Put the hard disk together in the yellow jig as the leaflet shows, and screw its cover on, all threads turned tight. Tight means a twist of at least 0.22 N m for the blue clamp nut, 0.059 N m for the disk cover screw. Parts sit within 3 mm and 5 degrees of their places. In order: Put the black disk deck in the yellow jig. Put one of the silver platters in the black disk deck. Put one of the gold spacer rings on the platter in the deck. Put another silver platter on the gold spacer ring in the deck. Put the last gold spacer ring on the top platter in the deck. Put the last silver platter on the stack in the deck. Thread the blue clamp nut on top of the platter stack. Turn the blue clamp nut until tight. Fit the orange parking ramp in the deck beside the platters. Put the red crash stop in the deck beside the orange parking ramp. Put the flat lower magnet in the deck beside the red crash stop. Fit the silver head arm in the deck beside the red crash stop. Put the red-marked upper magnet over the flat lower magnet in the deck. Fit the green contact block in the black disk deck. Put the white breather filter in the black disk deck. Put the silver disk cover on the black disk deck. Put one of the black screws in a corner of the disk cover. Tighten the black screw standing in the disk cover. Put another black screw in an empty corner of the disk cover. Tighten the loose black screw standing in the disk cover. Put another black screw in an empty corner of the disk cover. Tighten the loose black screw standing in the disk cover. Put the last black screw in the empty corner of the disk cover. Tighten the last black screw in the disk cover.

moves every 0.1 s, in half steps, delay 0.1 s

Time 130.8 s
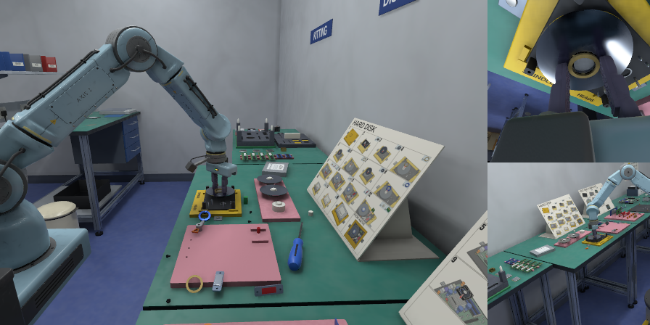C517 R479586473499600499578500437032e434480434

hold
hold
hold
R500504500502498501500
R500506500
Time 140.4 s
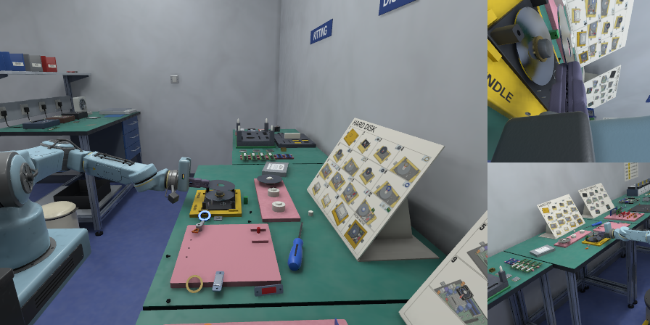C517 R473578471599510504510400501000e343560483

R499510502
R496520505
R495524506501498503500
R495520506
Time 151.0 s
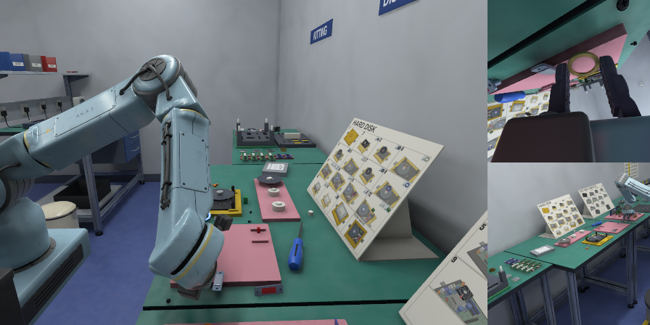C517 R482588365498578562403483517031e463500396

R502460573489498500500
R505472596483496499500
R504482609478498499500
R503486615477498498500e438502643
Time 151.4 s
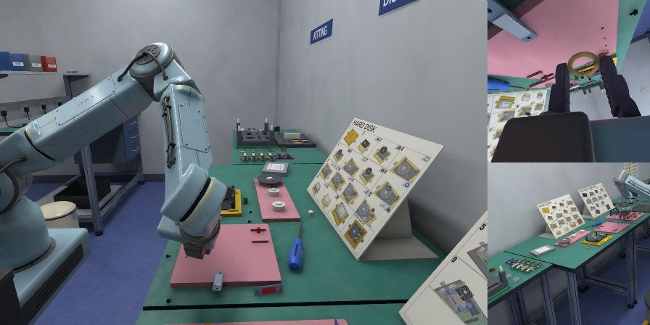C517 R483579379498583556402486517031e456493414

R502486617477496498500e428512641
R504488618477496498500e422520630
R504490618479498497500e419528622
R505498616479498497500
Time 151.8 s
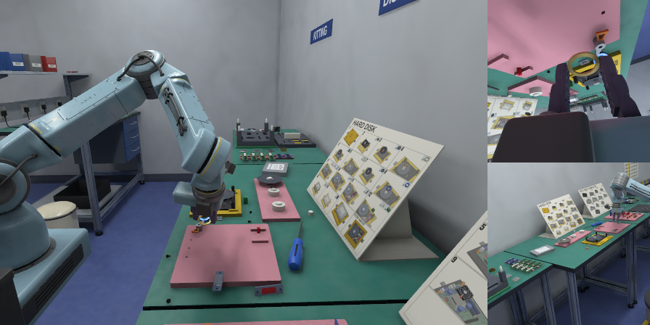C517 R483576402498591542402490517031e440495444

R506506614477496498500
R506512614477496498500
R505516616477496498500e424568582
R505520616477496498500e431576572
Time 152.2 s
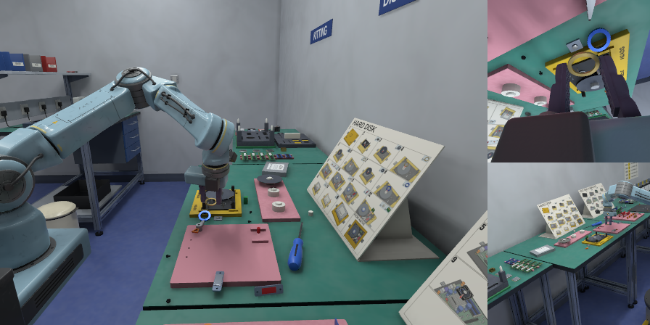C517 R484576431499597524401495516031e422505466

R504520614478496499500e440570556
R506520610478498499500
R505520605481498498500
R504520585486498498500
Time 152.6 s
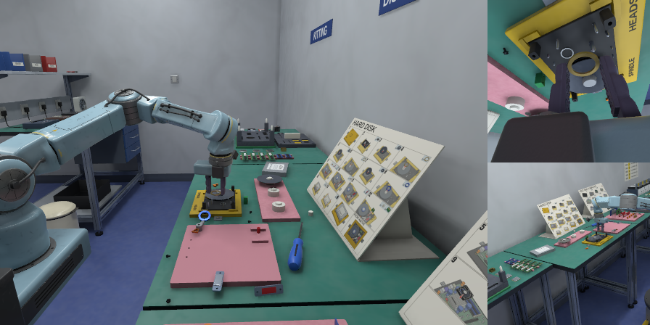C517 R485580456500600507401499514031e409520479

R504518561489498500500
R503512532
hold
hold
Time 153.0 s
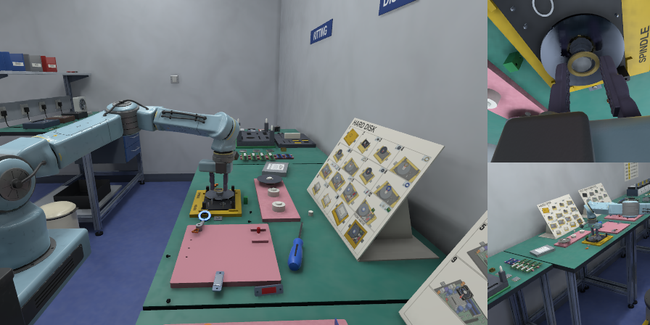C517 R485584470500600498401500513031e405528482

hold
hold
R501502503505498498500
R504506506511498496500
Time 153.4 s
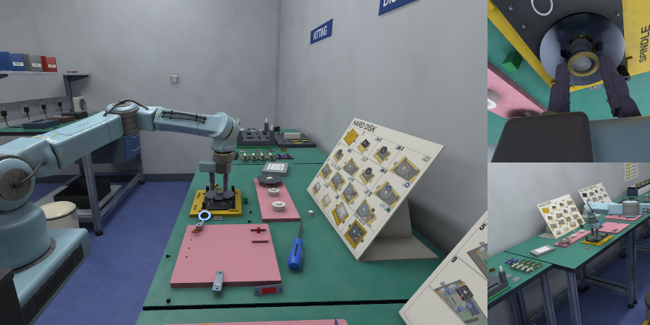C517 R485584470500600499401500513031e405528482

R504508506510500498500
R501510503507500499500
R500510500
R500510500
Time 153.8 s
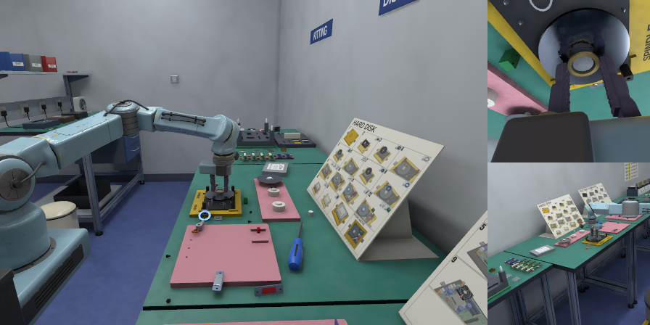C517 R486586471502600505401501512031e405528482

R500510500
R500508500
hold
hold
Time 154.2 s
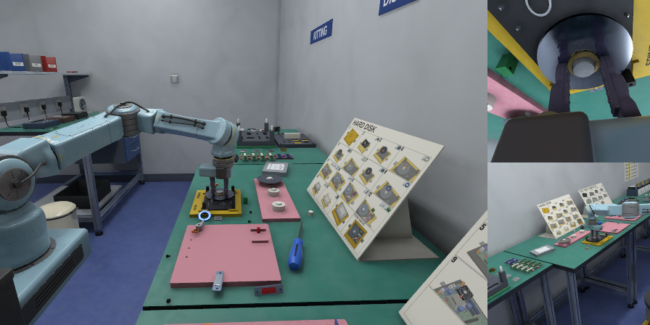C517 R486587471502600505401501512031e405529482

R502502501500500500510
R504502500500500500506e504508500
Re504508500
hold
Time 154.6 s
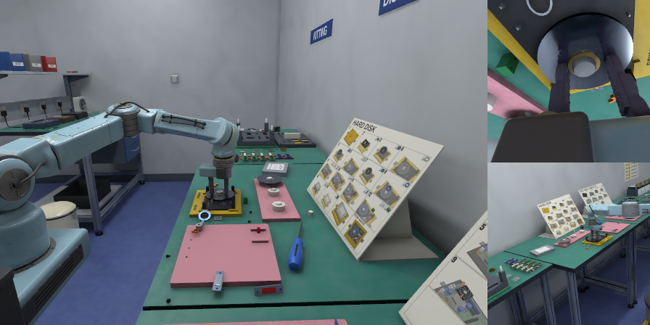C517 R486587471502600505401501512038e405529482

hold
R501488498
R503476499500498500490
R505472504500488496482
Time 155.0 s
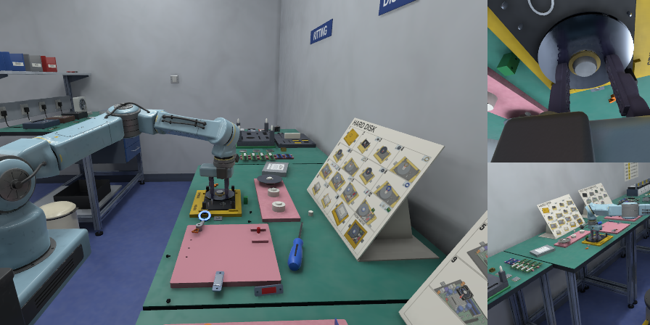C517 R487587471502600505401501512038e406529482

R510476511500476491500
R514480517500460485500
R518484519500448480500e483490503
R517490521498440475500e480496506
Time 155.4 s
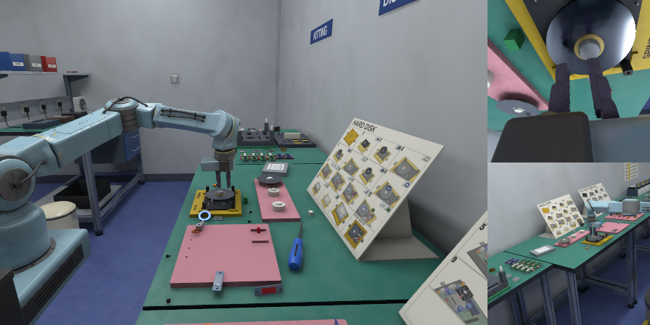C517 R488582473506600506400506499020e405525481

R517494521494436473500e480496506
R518492519490436474500e480494504
R520492520488436473500e480496504
R519492522488438473500e480496504
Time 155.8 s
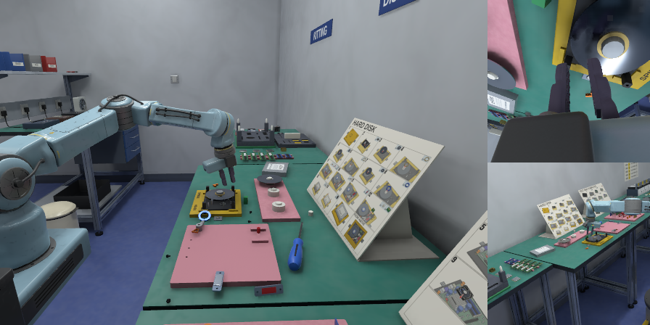C517 R493579478522597509417524450020e401523482

R520490520486438472500e482500505
R518490519482440472500
R517492521478440471500
R517492521475440472500
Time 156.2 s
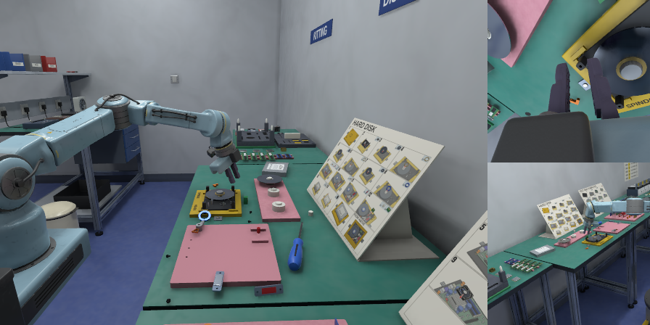C517 R496577481535593512450530419020e397523483

R520490520474442471500
R520492520472444470500e482514507
R517496521470444469500e483520508
R518498519469446471500e483522508
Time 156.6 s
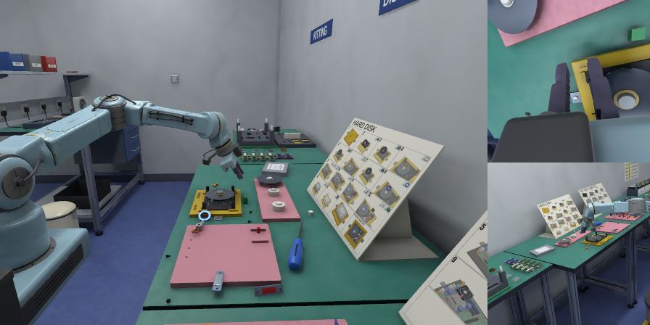C517 R501575487551585514502515401020e394524484

R519500517467448470500
R518502519464450468500
R517504521462450468500
R517502521459452469500
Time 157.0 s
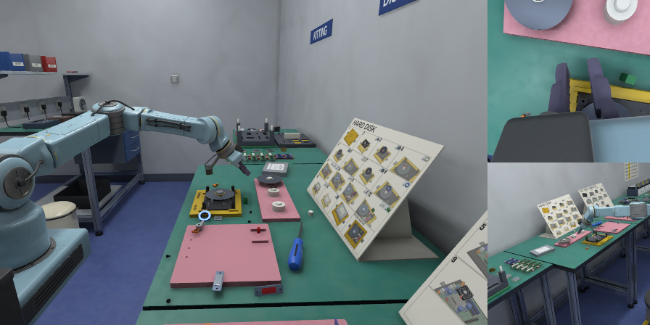C517 R504575491564575516540485410020e391529486

R518502519457454468500e490550509
R518502519457458468500e490562509
R518502519454458466500
R518502519453460468500
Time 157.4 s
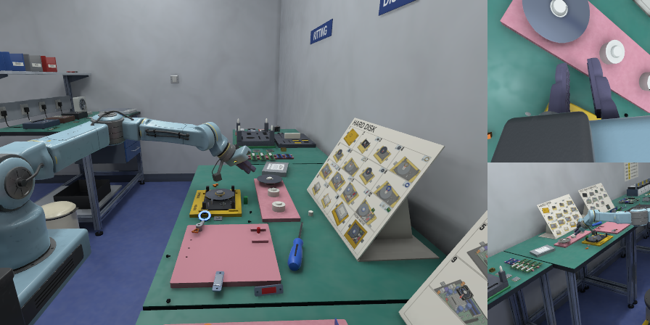C517 R508575496575564518559448438020e389539487

R518502519451462467500
R519500517451466467500
R518502519450468469500
R515502515456474471500
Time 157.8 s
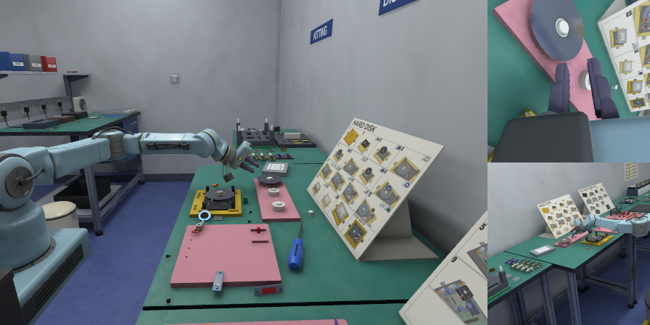C517 R512576500584551519554418480020e388553488

R512500512464480477500
R506500507480490487500
hold
hold
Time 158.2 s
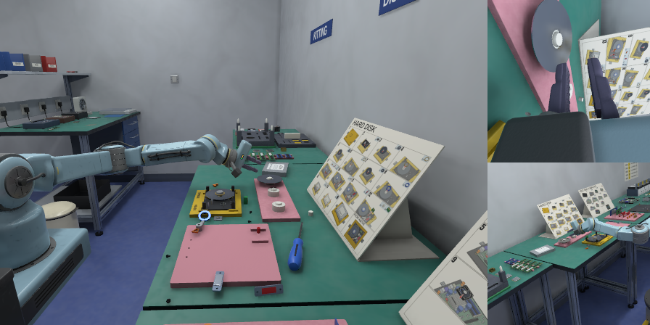C517 R514576503589542519540409510020e388564486

hold
R495520502
R490540502502498501500
R490548502
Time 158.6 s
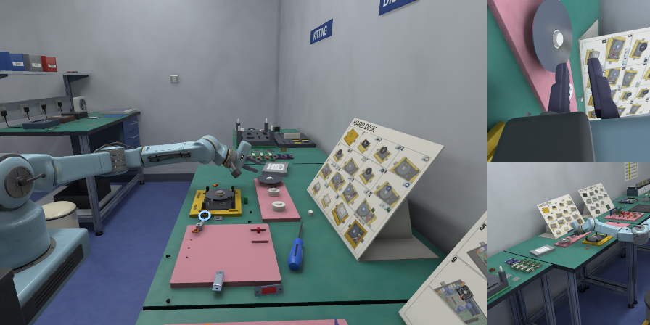C517 R514577503589541519540409510020e388565486

R495544502500500500497e493522497
R499530502e498508499
R505512502
R510504502
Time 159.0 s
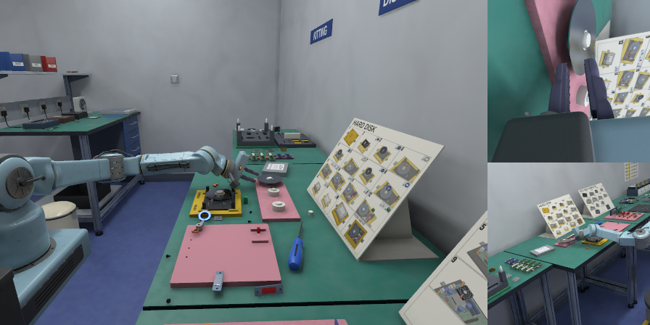C517 R512586504589541520540409510017e386571485

R514506504500500500497
R514504502
R514504502
R508500501
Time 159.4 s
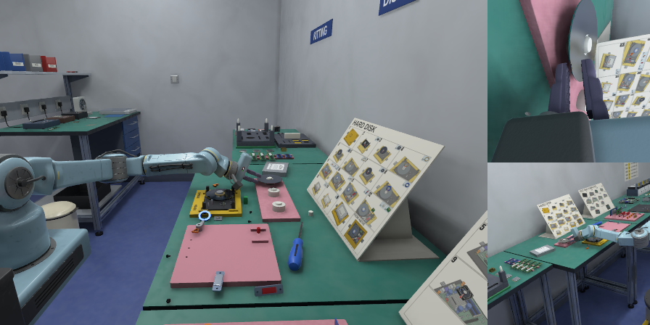C517 R515587504589541520540409510014e389571485

hold
hold
hold
R500500500500500500494
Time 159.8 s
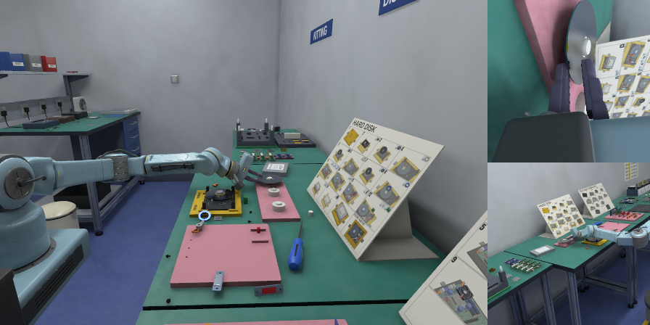C517 R516587505589541520540409510014e390570485

R500498500500500500486
R502492501
R502488501
R502486501499500502500
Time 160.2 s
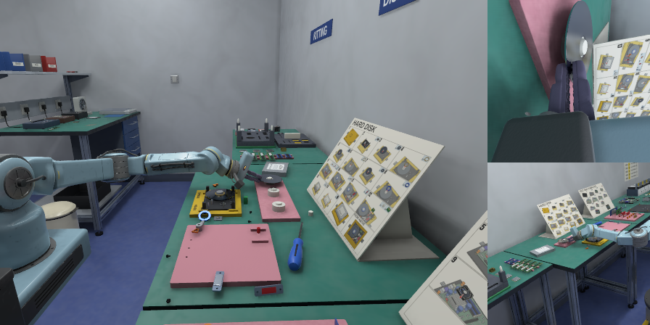C517 R516586505589541520539409510004e390570485

R502486501
R504486502
R505484502
R505478502
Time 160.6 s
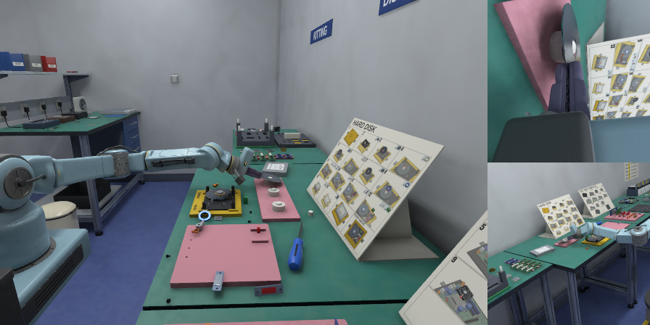C517 R517582505589541520539409510001e391567485

R504474502
R502478501
R500490500
hold
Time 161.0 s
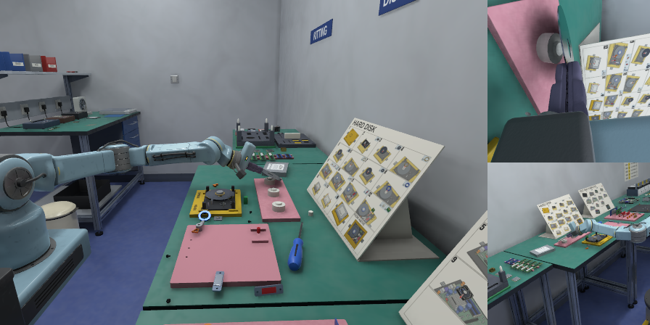C517 R518578505589542520540409510000e392563486

hold
R477492483500502496500
R454484466500506491500
R434476453501508487500
R424476444500510485500
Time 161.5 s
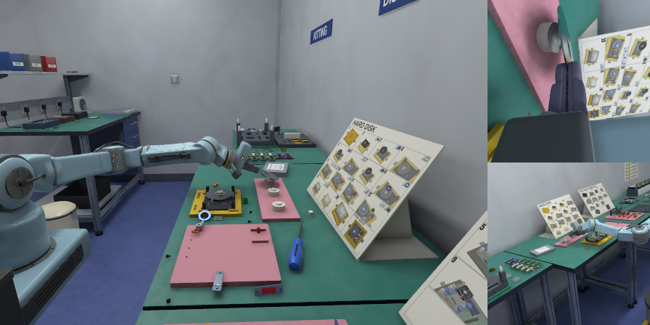C517 R513576502590539519538408510000e386565487

R415478440501510483500e406536495
R411486438502510481500e403528492
R412500437502510481500e404532485
R414512437501512483500e408544476
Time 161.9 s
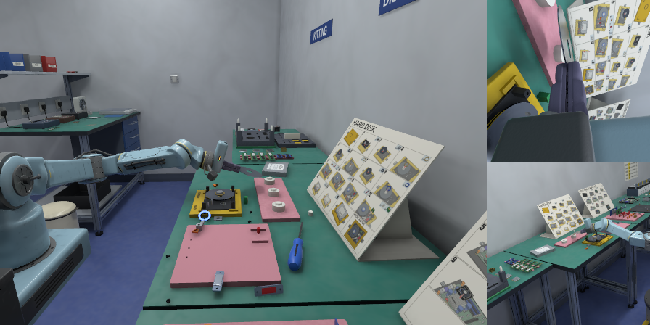C517 R495571489595527513526404505000e366572485

R420520440501510483500e412556467
R426526445500508485500e421562460
R442526459500506489500
R462522472501504494500
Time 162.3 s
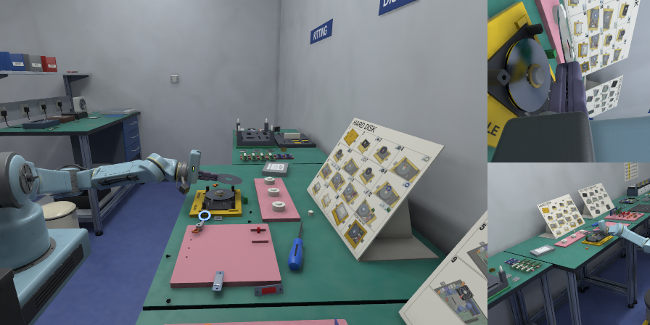C517 R477575476599514507514401502000e347584478

R481514485
hold
hold
hold
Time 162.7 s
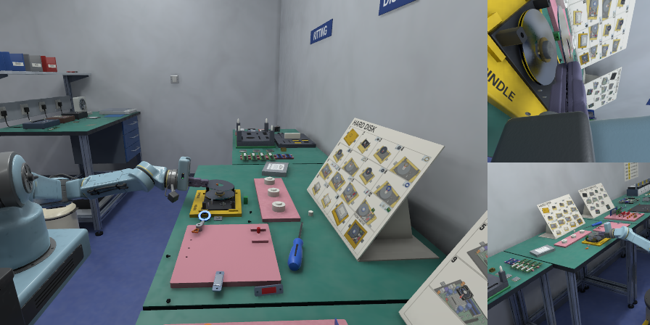C517 R472578472599512506512401502000e342589474

hold
R500510500501500498500
R497520501
R497524501
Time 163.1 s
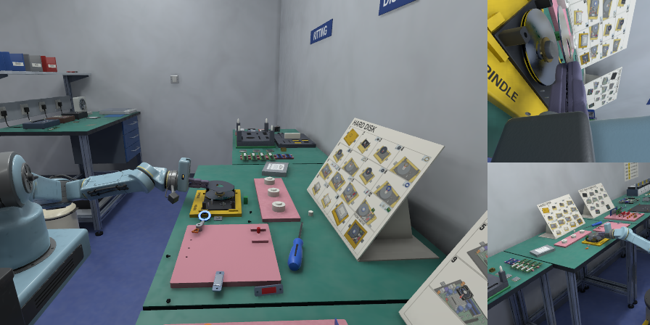C517 R472579472599511506511401501000e342590474

R497522501500502500500
R500514500
hold
hold
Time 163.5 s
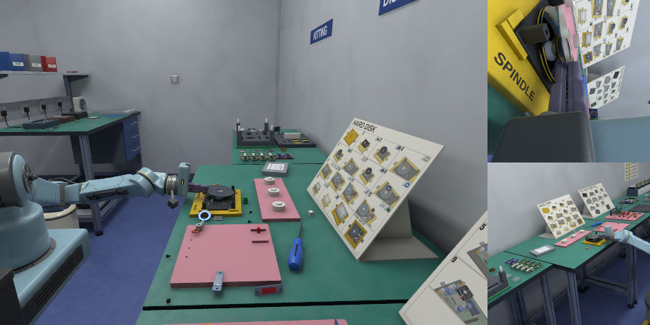C517 R472583472599511505511401501000e341592472

hold
R500502500
R500504500
R499506502
R499506502
hold
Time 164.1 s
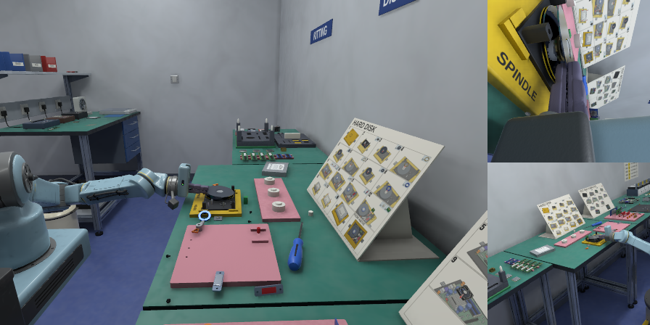C517 R472584473599511505511401501000e341592472

hold
hold
R500502500
R500504500
hold
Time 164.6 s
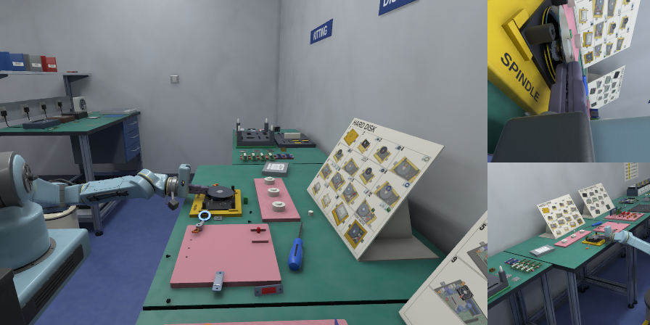C517 R472584473599511505511401501000e341593472

hold
R500500500500500500510
R500500500500500500503
R500500500500500500507
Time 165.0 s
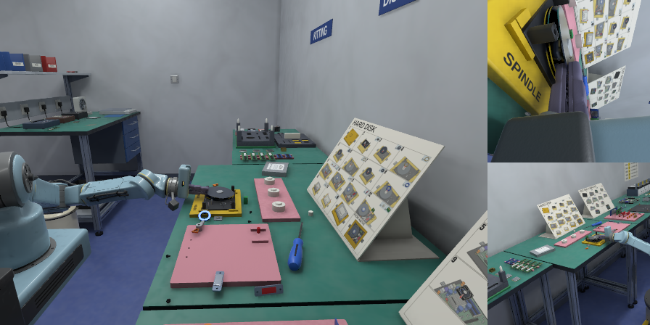C517 R472585473599511505511401501005e341593472

R496500500
R492500499
R489498500
R487498501
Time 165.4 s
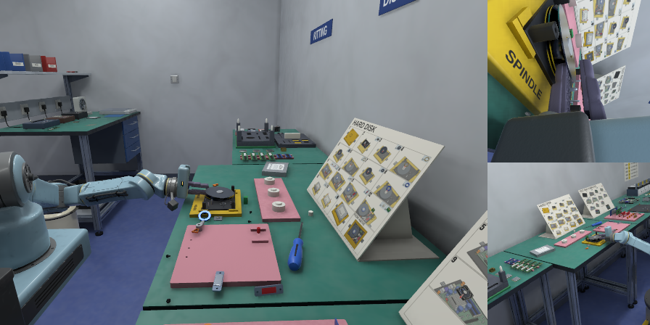C517 R471585473599511505511401501012e340593472

R485498500
R483498499500500500503
R483492499
R483482499e483476503
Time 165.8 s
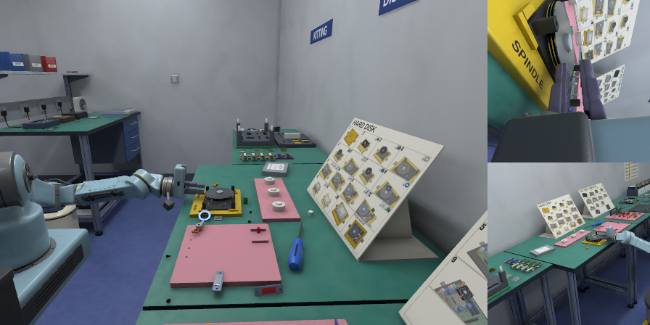C517 R468584472599511505511401501013e337592471

R487470501
R493466501
R498478499
R500492500
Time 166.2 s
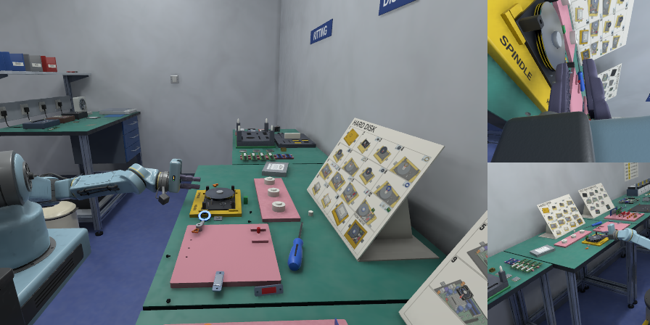C517 R465579472599511505511401501015e334587472

hold
hold
R502494490505498513535
R504488477509494528500
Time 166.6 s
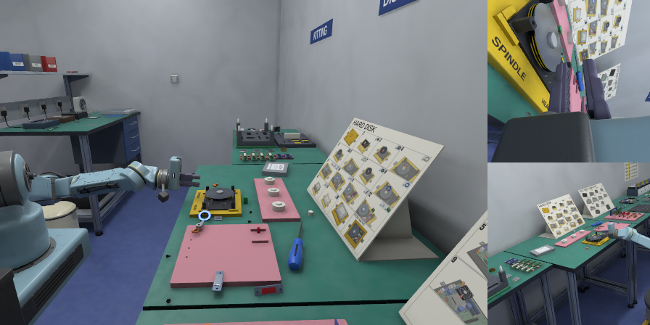C517 R465578472599511505511401501015e334586472

R506488468514492541500e541414547
R505492465519490550500e558376557
R503494464521488555500e576352556
R501496463519488555500e593366542
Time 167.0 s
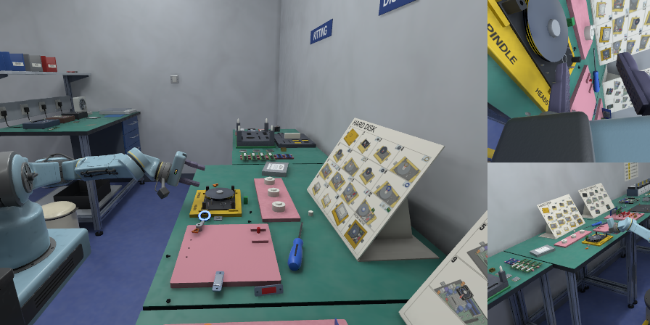C517 R466575466592538513539408493050e342569481

R500496465520488553500
R499500467520490553500e611356512
R499504469520490553500
R499508467519490555500
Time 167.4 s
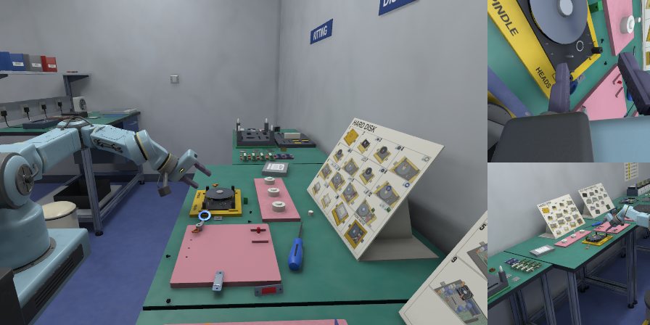C517 R467575458569567527572432487050e363539488

R498510464520490557500
R499512462521488560500
R498514460522488563500
R498518460519490556500e639416409
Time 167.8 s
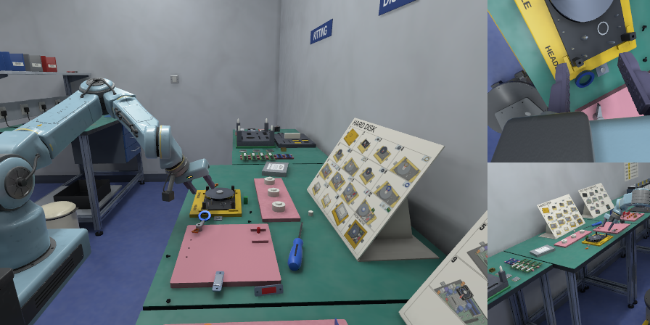C517 R467578449534584542594470486050e392507479

R500526461514492543500e618442413
R503532469509494528500e592462427
R504534476505496513500e564474441
R502526486e538482460
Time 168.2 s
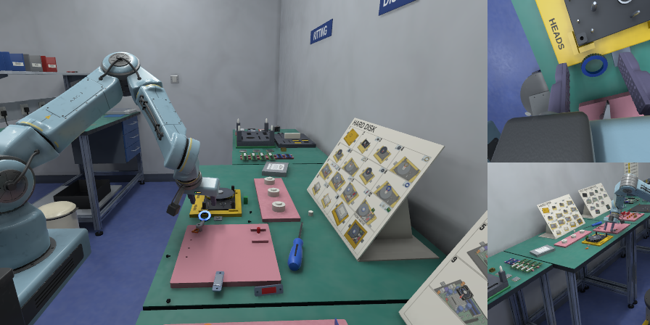C517 R467583441503585552599503490050e418493461

R501512494e514492484
Re501498498
hold
R500500500500500500490
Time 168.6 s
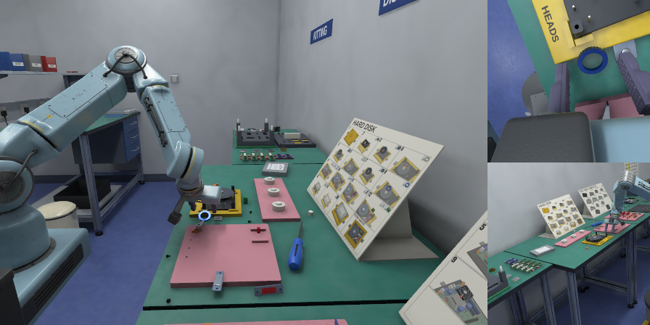C517 R468587439501585553599505491050e423491456

R503504499496500500500
R507512494487498501500
R509518495484496502500
R507520499485496500500
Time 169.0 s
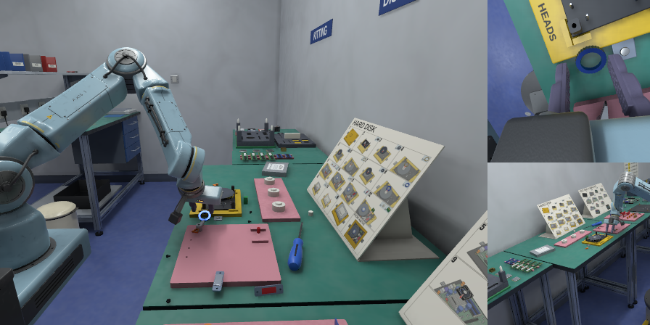C517 R468588439500587549599505491040e422492458

R504520502489498500500
R500516504496498500495
R501510503
R502504501
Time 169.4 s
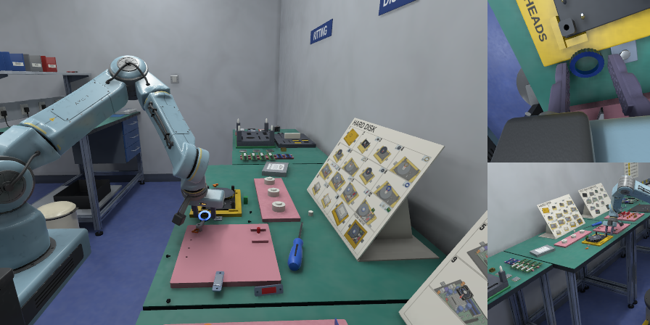C517 R469591439499591542600504492040e422497461

hold
R502502501500500500490
R502502501500500500490
R502502501500500500490
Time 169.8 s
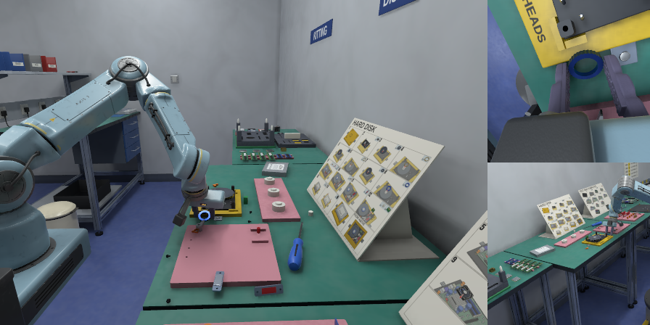C517 R470592439499591542600504493035e422497461

R500502500
hold
hold
R500488496
R501472492
